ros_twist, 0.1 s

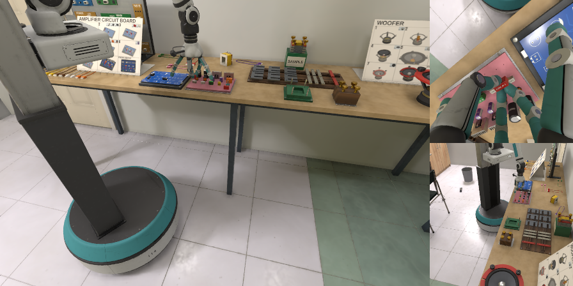R 522 -60 847, 0 0 -100, 83 56 0, 10, tips 0 -13 146, 99 -32 140, 8 10 146, -7 11 147, -98 -32 140. Base. Camera -81 -889 1239, 52 58 -63, 74 -67 -1

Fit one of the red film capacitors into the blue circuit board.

twist: {linear: {x: -0.122, y: 0.224, z: -0.001}, angular: {x: 0.00, y: 0.00, z: 0.00}}
gripper: {position: 0.000}
thumb: {thumb_x: 0.000, thumb_y: 0.000, thumb_z: 0.000}
index: {index_x: 0.000, index_y: 0.000, index_z: 0.000}
middle: {middle_x: 0.000, middle_y: 0.000, middle_z: 0.000}
ring: {ring_x: 0.000, ring_y: 0.000, ring_z: 0.000}
little: {little_x: 0.000, little_y: 0.000, little_z: 0.000}
cmd_vel: {linear: {x: 0.000, y: 0.000}, angular: {z: 0.00}}
